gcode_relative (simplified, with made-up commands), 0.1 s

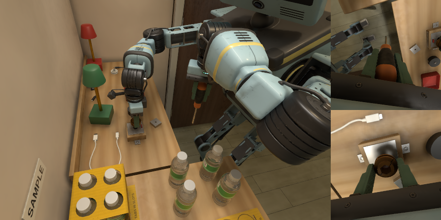R 548 -40 73, 0 0 -100, -9 -100 0, 43. L 344 79 252, 0 -1 -100, 83 -55 0, 29. Base. Camera 651 497 631, -30 -68 -67, -94 34 7

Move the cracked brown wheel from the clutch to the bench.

T1 G91 G1 X-11.9 Y-16.7 Z4.1 A0.0 B0.0 C0.0 S37.8
T2 G91 G1 X0.0 Y0.0 Z0.0 A0.0 B0.0 C0.0 S0.0
